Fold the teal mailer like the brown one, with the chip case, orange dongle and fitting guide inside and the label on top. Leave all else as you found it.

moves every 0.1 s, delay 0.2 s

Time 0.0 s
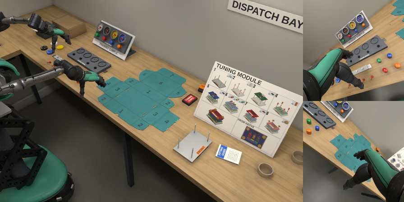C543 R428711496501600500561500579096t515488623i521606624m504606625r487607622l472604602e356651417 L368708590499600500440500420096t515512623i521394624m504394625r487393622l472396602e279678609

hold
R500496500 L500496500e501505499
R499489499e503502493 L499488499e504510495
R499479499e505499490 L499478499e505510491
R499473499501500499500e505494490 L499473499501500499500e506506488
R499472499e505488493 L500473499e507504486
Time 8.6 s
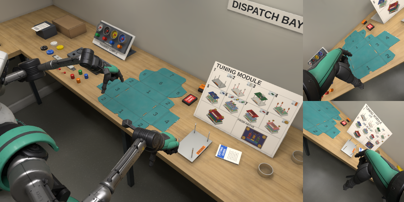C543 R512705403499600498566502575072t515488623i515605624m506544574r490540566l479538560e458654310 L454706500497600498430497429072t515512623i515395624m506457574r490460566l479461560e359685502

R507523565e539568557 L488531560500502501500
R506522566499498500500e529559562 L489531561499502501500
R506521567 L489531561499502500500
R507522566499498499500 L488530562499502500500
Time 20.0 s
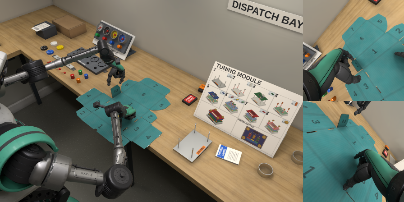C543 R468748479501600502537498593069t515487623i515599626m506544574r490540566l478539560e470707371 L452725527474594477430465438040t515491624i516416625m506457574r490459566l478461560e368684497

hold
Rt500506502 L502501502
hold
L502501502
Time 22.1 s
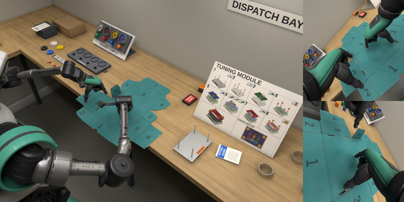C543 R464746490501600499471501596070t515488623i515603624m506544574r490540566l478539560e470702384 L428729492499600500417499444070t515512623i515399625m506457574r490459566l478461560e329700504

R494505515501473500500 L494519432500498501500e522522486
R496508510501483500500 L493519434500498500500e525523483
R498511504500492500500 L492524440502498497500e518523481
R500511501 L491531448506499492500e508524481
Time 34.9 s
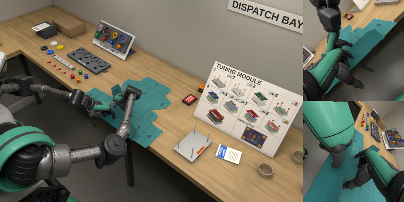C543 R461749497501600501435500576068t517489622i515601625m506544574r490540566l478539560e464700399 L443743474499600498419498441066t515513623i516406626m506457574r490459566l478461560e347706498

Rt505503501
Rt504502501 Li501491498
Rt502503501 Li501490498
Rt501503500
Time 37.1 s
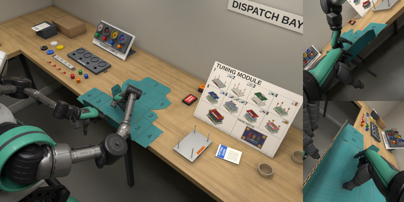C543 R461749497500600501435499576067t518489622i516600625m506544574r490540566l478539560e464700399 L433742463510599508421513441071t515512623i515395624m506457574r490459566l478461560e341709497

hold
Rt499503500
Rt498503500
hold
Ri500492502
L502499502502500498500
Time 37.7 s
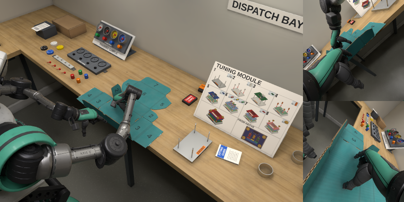C543 R461749497500600501435500576067t518489622i516600625m506544574r490540566l478539560e464700399 L433742462510599508421513441072t515512623i515394624m506457574r490459566l478461560e341709497

Ri499491502 L504498505504500495500
Ri499492501 L508496510
L512494516500500500500
Rt498503500i500493501 L517494520496500505500
L519495522494500508500
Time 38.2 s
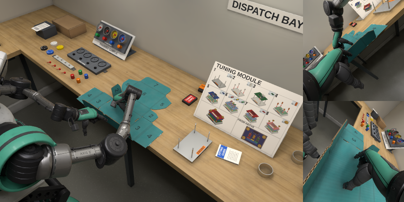C543 R461749497500600501435500576067t517489622i515600625m506544574r490540566l478539560e464700399 L435741464514598511421518441072t515512623i515394624m506457574r490459566l478461560e341708497

Ri500492502 L519497522492500510500e516489504
Rt498503501 L518499520492500510500i500497499e517489503
L513502516493500508500i500495498
Ri501491502 L509505510496500505500
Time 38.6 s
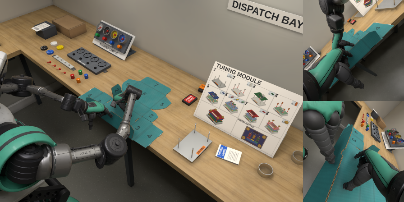C543 R461749497500600501435500576067t517490622i515600625m506544574r490540566l478539560e464700399 L441739472503600503420504440070t515512623i516398625m506457574r490459566l478461560e347704499

L505507506498499503500i500494498
L503510504i499493497
Ri501492501 L501511503i499492497
L501512503i500491496
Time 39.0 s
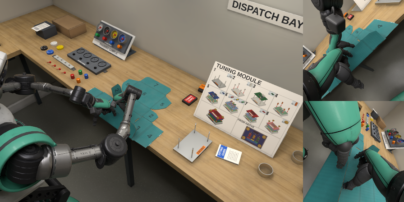C543 R461749497500600501435500576066t516490623i515599625m506544574r490540566l478539560e464700399 L444740475497600498420496440070t515512623i515399625m506457574r490459566l478461560e349704498

Ri502493502 Li500491496
Ri502492502 Li501492497
L501510504i501494498
Li501498500
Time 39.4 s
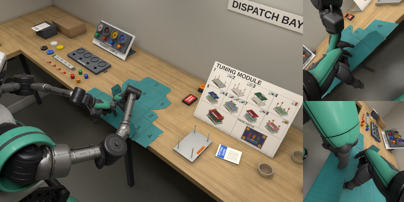C543 R461749497501600501435500576066t516490623i514600625m506544574r490540566l478539560e464700399 L444741474499600499420498440070t515512623i515397623m506457574r490459566l478461560e349704498

Ri502492502 Li501500501
Li501501502
Li501502501
Ri502492502
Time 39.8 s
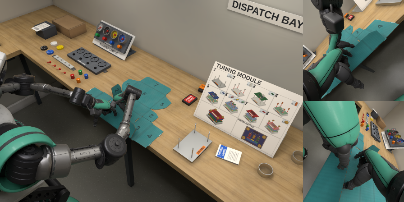C543 R461749497500600501435500576066t516490623i515599625m506544574r490540566l478539560e464700399 L444741475499600499420499440070t515512623i515399624m506457574r490459566l478461560e349704498

Li502501500
hold
Li502502501
Li502503501
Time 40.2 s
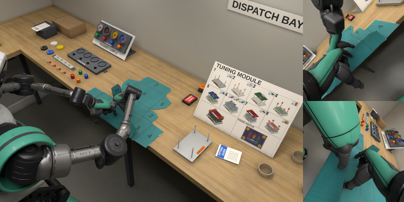C543 R461749497500600501435500576066t516490623i515599626m506544574r490540566l478539560e464700399 L444741475499600499420499440069t515512623i515400625m506457574r490459566l478461560e349704498

Ri502493501 Li501504501
Li501504501
hold
Ri502493502 L499509502498500503500i500501501
Ri502492502
hold
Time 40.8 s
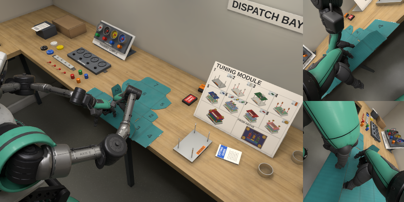C543 R461749497500600501435500576066t516490623i516600625m506544574r490540566l478539560e464700399 L444741475499600499420498440066t515512623i516406626m506457574r490459566l478461560e349704498

L500508502
Li500497499
Li500496498
Li500494498
Li500494498
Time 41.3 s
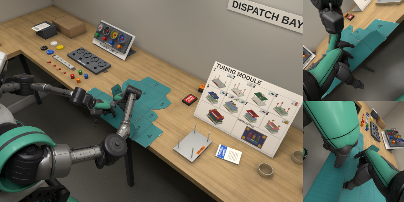C543 R461749497500600501435500576066t517490623i516599625m506544574r490540566l478539560e464700399 L444741475499600499420498440066t515513623i516407627m506457574r490459566l478461560e349704498

Li499494499
hold
Li499495499
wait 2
Ri501492502
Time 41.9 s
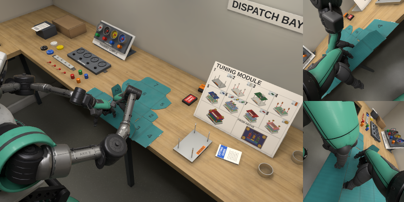C543 R461749497500600501435500576066t516490623i516599625m506544574r490540566l478539560e464700399 L444741475498600499420498441067t515513623i515405626m506457574r490459566l478461560e349704498

Li500496499
hold
Li500496500
Li500498500
Li500497500
hold
L500509502
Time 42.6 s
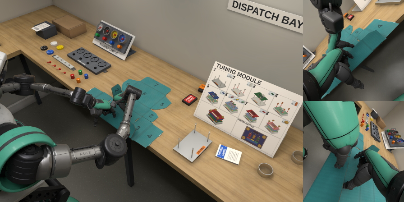C543 R461749497500600501435500576066t516490623i515599626m506544574r490540566l478539560e464700399 L444741475498600499420498440066t515513623i516406626m506457574r490459566l478461560e349704498

Ri501493501 Li500496499
L500510503
L500510503i500495499
L500510503
Ri501492502
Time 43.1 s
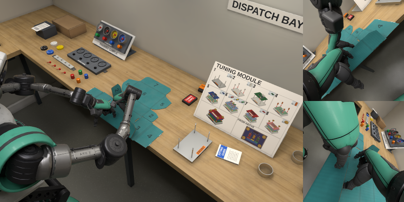C543 R461749497500600501435500576066t516490623i515599625m506544574r490540566l478539560e464700399 L444742475499600499420498440066t515513623i516406626m506457574r490459566l478461560e349704498

L500510503
Rt499502500
Li500494499
hold
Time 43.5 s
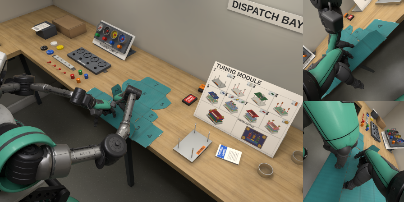C543 R461749497500600501435500576066t516490623i515599625m506544574r490540566l478539560e464700399 L444742475499600499420499440066t515513623i515406626m506457574r490459566l478461560e348705498

Ri502492502 Li500494498
Li500493498
hold
Li500493498
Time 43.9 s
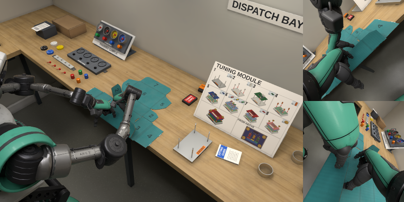C543 R461749497500600501435500576066t516490622i515599625m506544574r490540566l478539560e464700399 L444742475499600499420499440066t515513623i515405626m506457574r490459566l478461560e348705498

hold
Li500493499
Li500494499
hold
Rt500502500 Li501495499
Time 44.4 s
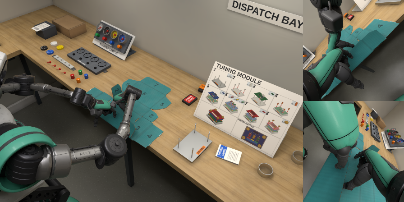C543 R461749497500600501435500576066t516490622i515599626m506544574r490540566l478539560e464700399 L444742475499600499420498441067t515513623i515405626m506457574r490459566l478461560e348705498

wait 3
Li500496499
Ri501493502
hold
Ri501493501 Li500497500
Ri501494501
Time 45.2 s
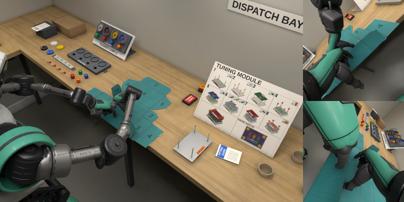C543 R461749497500600501435500576066t516490622i515599626m506544574r490540566l478539560e464700399 L445742475499600499420498440067t515513623i516405626m506457574r490459566l478461560e348705498

Ri501495501
Rt500502501
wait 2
Li500496499
hold
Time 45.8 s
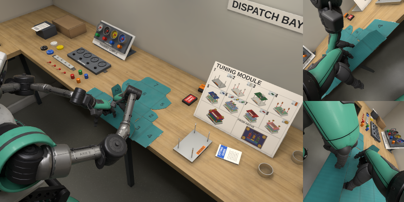C543 R461749497500600501435500576066t516490623i515599626m506544574r490540566l478539560e464700399 L445742475499600499420498440066t515513623i516406626m506457574r490459566l478461560e348705498

hold
Ri501495501 Li500496499
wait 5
Li500497500
hold
Ri501494501
hold
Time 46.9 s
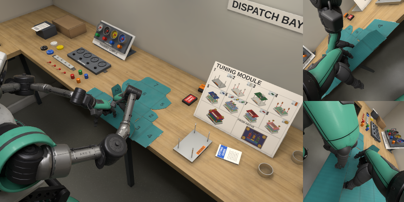C543 R461748497500600501435500576066t516490623i515599625m506544574r490540566l478539560e464700399 L445742475499600499420498440066t515513623i516406626m506457574r490459566l478461560e348705498

L500508502
Ri501493502 L499506501
Rt501502500 L497503498499499502500i500496499
Ri501492502 L491499491502499498500
L486497484505500494500i500497499
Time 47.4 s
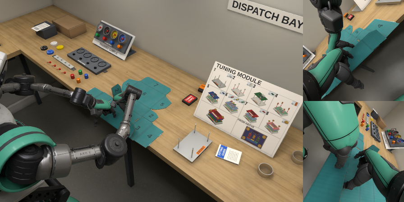C543 R461748497500600501435500576066t517490623i516599625m506544574r490540566l478539560e464700399 L444741475498600499420498440067t515513623i516404626m506457574r490459566l478461560e348705498

L481499479507500491500
L481502478506500492500
L483505480i500498500e490505498
L488505484501500499500i500494499e495503499
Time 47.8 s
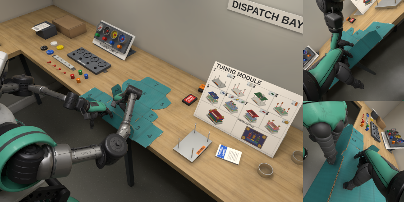C543 R461748497500600501435499576066t517490622i516599626m506544574r490540566l478539560e465700399 L439741469508599506420510440068t515513623i516402625m506457574r490459566l478461560e343707498

L491505489500500500500i500494499
L494504492i500495499
L497502497
hold
